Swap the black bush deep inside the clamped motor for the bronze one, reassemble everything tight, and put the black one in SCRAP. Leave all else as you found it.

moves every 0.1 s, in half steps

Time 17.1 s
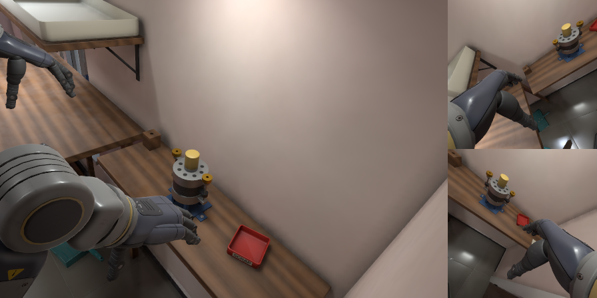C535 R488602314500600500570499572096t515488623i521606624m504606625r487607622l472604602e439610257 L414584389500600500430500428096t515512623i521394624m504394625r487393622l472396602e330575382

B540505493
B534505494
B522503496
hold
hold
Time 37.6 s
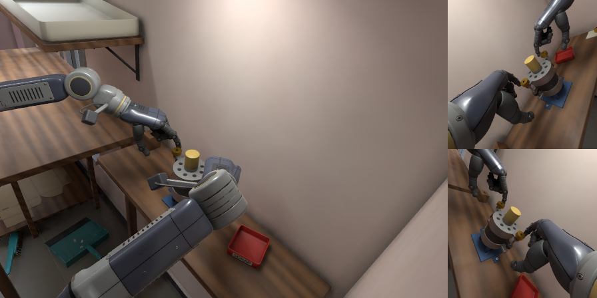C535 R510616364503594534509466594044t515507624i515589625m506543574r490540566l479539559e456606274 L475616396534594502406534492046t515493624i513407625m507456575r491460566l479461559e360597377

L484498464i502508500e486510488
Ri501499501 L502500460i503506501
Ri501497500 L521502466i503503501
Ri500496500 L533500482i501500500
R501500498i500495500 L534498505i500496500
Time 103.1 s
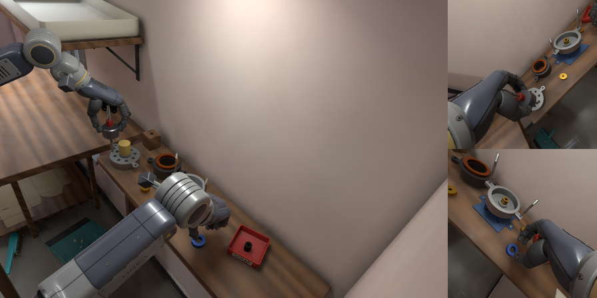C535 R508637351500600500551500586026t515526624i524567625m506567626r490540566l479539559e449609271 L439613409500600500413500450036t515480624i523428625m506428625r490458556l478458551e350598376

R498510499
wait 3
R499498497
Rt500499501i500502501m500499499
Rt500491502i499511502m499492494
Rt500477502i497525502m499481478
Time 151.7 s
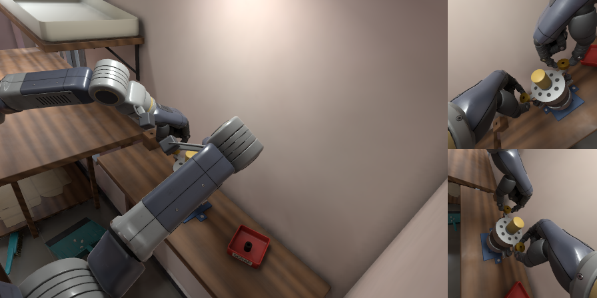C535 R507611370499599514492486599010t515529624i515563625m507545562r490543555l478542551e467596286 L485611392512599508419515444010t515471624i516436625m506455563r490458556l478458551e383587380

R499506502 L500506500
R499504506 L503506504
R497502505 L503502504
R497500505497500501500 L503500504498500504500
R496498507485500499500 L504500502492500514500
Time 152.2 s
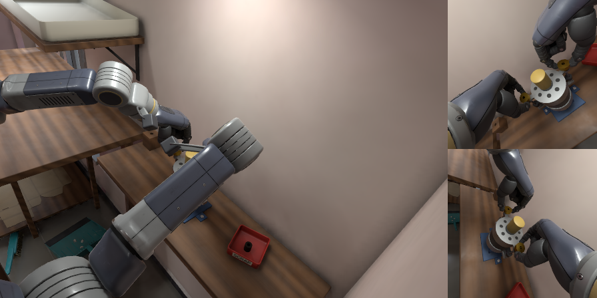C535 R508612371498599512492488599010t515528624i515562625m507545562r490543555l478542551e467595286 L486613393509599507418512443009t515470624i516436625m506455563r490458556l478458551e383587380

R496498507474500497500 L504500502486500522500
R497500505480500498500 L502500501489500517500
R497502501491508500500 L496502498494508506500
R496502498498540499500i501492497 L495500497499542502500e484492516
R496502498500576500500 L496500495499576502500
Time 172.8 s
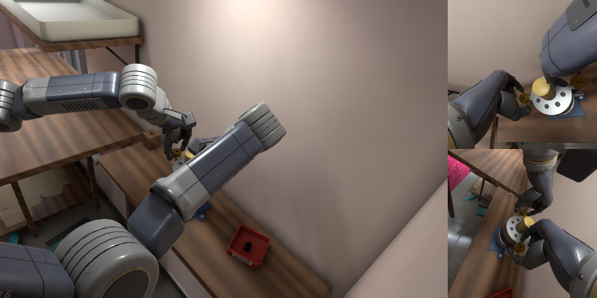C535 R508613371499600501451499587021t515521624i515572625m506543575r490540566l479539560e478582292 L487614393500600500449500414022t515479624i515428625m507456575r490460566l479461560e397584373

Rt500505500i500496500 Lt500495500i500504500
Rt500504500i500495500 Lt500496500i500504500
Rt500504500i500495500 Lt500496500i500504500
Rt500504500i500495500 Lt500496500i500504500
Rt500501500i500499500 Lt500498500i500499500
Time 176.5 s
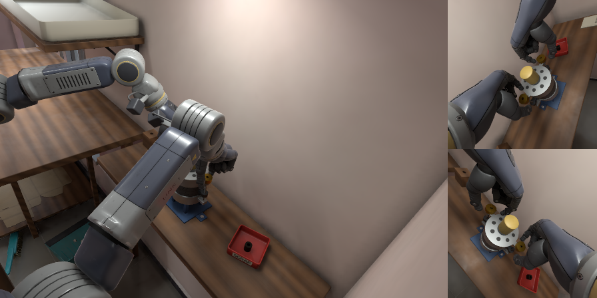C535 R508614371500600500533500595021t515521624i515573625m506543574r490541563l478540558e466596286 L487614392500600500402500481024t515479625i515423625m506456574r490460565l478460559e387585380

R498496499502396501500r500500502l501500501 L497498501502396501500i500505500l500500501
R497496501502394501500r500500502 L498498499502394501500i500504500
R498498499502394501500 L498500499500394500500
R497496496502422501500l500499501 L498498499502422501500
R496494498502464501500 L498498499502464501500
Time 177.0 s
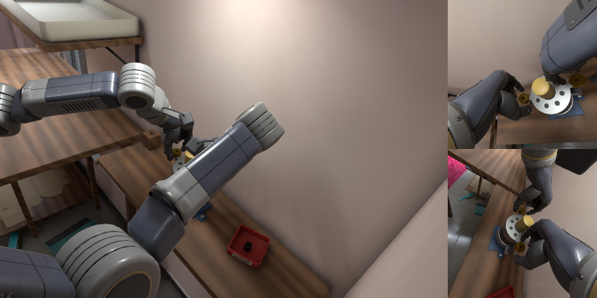C535 R508614371500600500452500588021t515521624i515572625m506543574r490541565l479539559e478583291 L487614392500600500448500415022t515479625i515427625m506457574r490460566l478460559e396586372

Rr500500501
L493498501
Rt500501500 Lt500499500i500501500
Rt500505500i500496500 Lt500495500i500505500
hold
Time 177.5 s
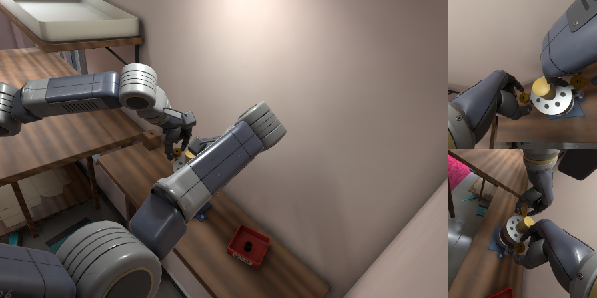C535 R508613371500600500451499587017t515524624i515570625m507543574r490541566l479539560e479582291 L487614393500600500449500414018t515476625i515429626m506457574r490460566l478460559e397585371

Rt500505500i500496500 Lt500495500i500505500
Rt500504500i500496500 Lt500495500i500505500
Rt500504500i500496500 Lt500495500i500505500
Rt500499500i500496500 Lt499495500i500506500
Rt500499500i500496500 Lt499499499i500503499
Rt500504499i500498499 Lt500494498i501508498m500500499r500500499l501500499
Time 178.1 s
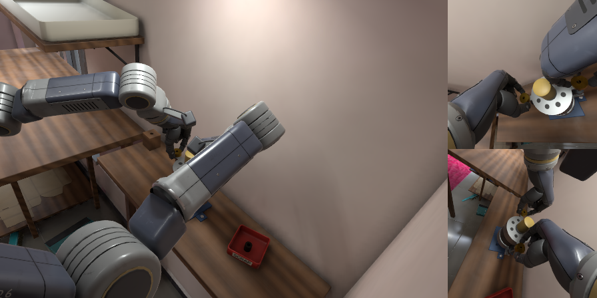C535 R507614372500600500451500587012t515526625i515564626m507543574r490541566l479539560e479582292 L487614393500600500449500414011t515471625i515434626m506457574r490460566l478460559e397585371

Rt501510498i501493498m500501498r500500498l500501498 Lt501488496i502513496m500500497r500500497l501500497
Rt501515496i502488496m500500497r500500497l501500497 Lt501485496i502515496
Rt501515496i502487496m500500497l501501497 Lm500500497r500500497
Ri502487496m500500497r500500497l501501497 Lm500500497r500500497l500500498
R496498498500526500500m500500497r500500497 L498498499500526500500m500500497r500500497l500500498
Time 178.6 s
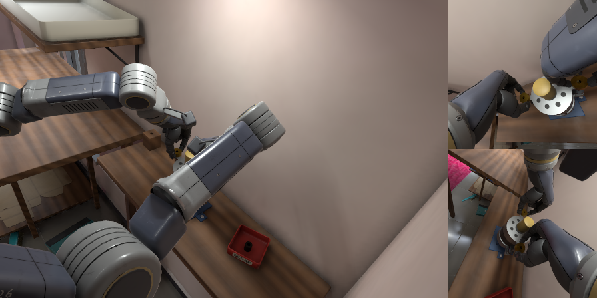C535 R507614371500600500451500587009t515529624i515563625m507544571r490541563l479540556e479582291 L487614393500600500449500414009t516470624i515435626m506456570r490460562l479460556e397585371

R498500499500570500500m500500497l500500498 L499500497500570500500m500500497r500500497l500499498e460508526
R498500499500598500500m500500497r500500497l500500498 L497500496500598500500
R498500499500604500500 L496500500500604500500t499486496m500500497r500499497l500499498
R501500498500604500500t508513497m500500497r500501497l500501498 L497500501498604499500
R504498497498602499500t512513497m500500497l500501498 L498500499498602499500t495488496i503516495m500500497r500499498l500499498
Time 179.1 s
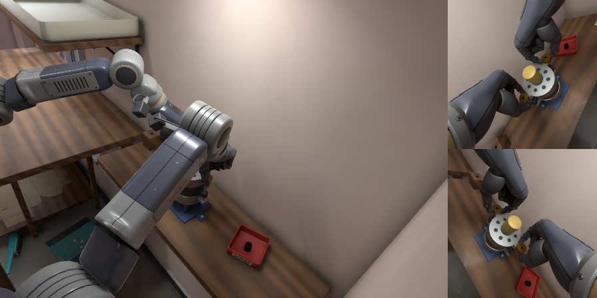C535 R507614372499600500529500596008t505530623i517563625m507544566r491541559l479540553e468595285 L487614393499600500402499478008t520468624i515435626m506456566r490459558l478459553e388586379

R505498496498602499500t516513497m500500497r499501498 L499498497498602499500
R508498493499604497500t509513497i500490497m500501498r499501498l500501499 L499498497500602500500t493489496m500499498r499499498l500499498
R511498488499586497500t501508498l500501499 L499498493498582499500
R510498485498546499500t496505498i500491497r500501499 L499496493498544499500t491490497m500499499r499499499
Rr500501499 L499496493
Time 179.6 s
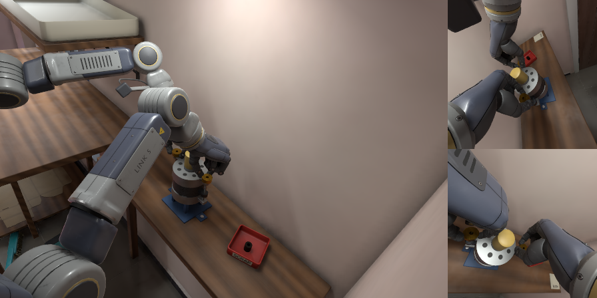C535 R506614373500600501586499550000t520538622i516560624m507545563r490542556l478542551e461596291 L487614392500600499414501551008t521469624i516437625m506455563r490458556l478458551e395576382

R507498483498504499500 Lt490488496r500499500
hold
R510500482
Rt498502499i500495498 Lt495493498i501508498
R510498482t500501500i500499500 Lt500499500i500501500
Rt500499500i500501500 L500496500t500502500i500499500
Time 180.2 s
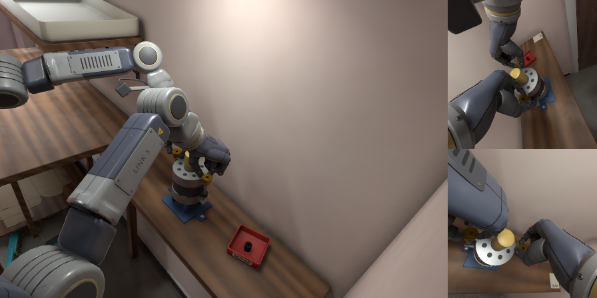C535 R507614373501600501587499550000t521538622i517561625m507545563r490543556l478542551e461596291 L487614392500600499414501551009t520469624i516436626m506455563r490457556l478458550e395576382

R509498484t499497500i500502500 Lt499503500i500498500
Rt497496500i500503500 Lt498504500i500497500
Rt495491501i499506500m500499502r500499502l500499501 Lt498507500i500493500m500500502r500501502l500501501
R504490489t492478502i499517500m500499506r500499504l500498504 L496488495t496517500i500485500m500501506r500503503l500501503
R501470485t490471501i499522500m500498507l501497504 L492468493t497517500i500479499m500502507r500502506l501502506
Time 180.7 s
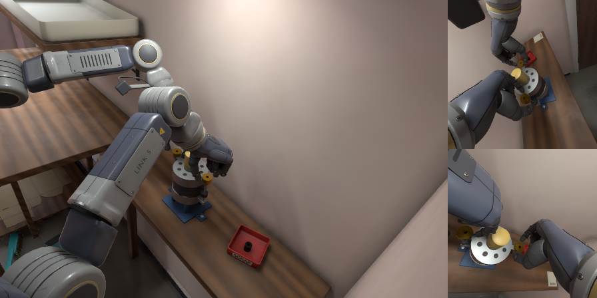C535 R508612371501600500587499549024t518521624i516576625m507543567r490542559l478540553e461596291 L486612393500600500414500551027t518483625i515427626m506456567r490460558l478459553e395575383

R499458481499494502500t494480500i499514500m500500506r500499506l501499505 L485458494502496501500t497511500i500480499m500501507r500501504l501501503
R498466467499486502500t498493500i499504500m499500505r500500504 L473462494500486500500i500483499m500500505r500500503l501502504
R498476453499478502500t501501500r500500503l500500503 L463476493500476500500i500488499r500500502l501502503e457524511
R498484446500470500500i500499500m500500503r500500502 L456486496500470500500i499500500m500500502r500500502
R497486443500466500500r500500502l500500502 L454488497500466500500i500507501r500500502l500500502
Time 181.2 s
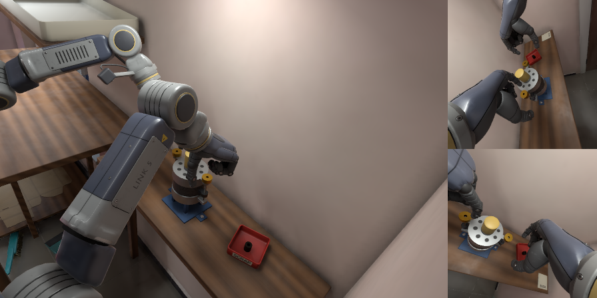C535 R508604360500600501577499564040t515509624i515584625m506543574r490541564l478539558e463598286 L478605392501600500406501533042t516490624i515409625m506457574r490460564l479462558e386580385

R497488439499466502500 L450490500499466502500i500508501r500500502
R497488435499466502500r500499501l501500501 L447488501499466502500r500500502
R498486433500466500500r500499501 L445488500500466500500
R498486433500466500500 L444488499500464500500
R498486433500466500500 L444488499500464500500
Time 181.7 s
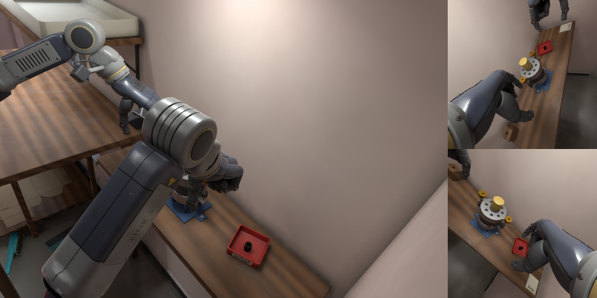C535 R507601343500600501552499585040t515509624i515584625m507543574r490540566l479539559e462602276 L463602393501600500400501500039t516490624i515415626m506457574r490460566l479461559e373589382

R499486436500468500500 L444488499499466502500
R498488442498470499500 L445488500499466502500
R497490455497478501500 L447488501502466501500
R498494478499490502500 L448490499502468501500e474516490
L459492500499476502500
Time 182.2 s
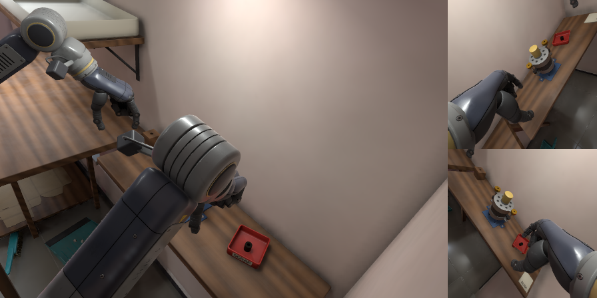C535 R507599332500600500535500594040t515509624i515584625m507543574r490540566l479539559e463603271 L449599393501600500405501470039t516490624i515415626m506457574r490460566l479461559e365596378

R498498499500500500500 L479496500499488502500
hold
hold
hold
hold
hold
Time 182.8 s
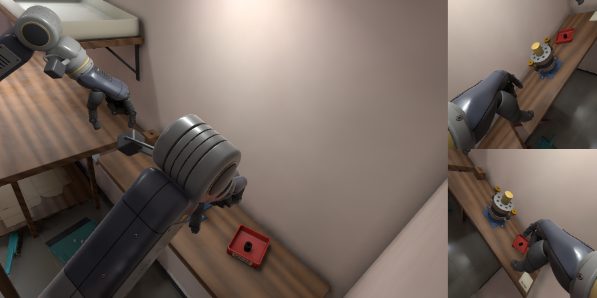C535 R507599332500600500535500594040t515509624i515584625m507543574r490540566l479539559e464603271 L448599393500600500406500467039t516490624i515415626m506457574r490460566l479461559e364596377

R499498497
R500498496 L498498499
hold
hold
hold
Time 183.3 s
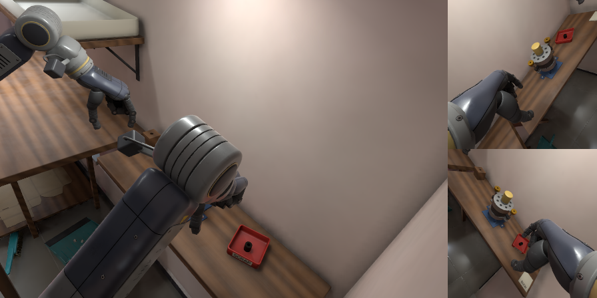C535 R507598332500600500535500594040t515509624i515584625m507543574r490540566l479539559e464603271 L448599393500600500406500467039t516490624i515415626m506457574r490460566l479461559e364596378

hold
hold
hold
hold
hold
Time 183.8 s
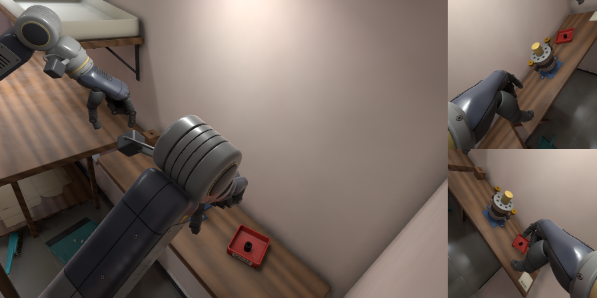C535 R507598332500600500535500594040t515509624i515584625m507543574r490540566l479539559e464603271 L448599393500600500406500467039t516490624i515415626m506457574r490460566l479461559e364596378

done
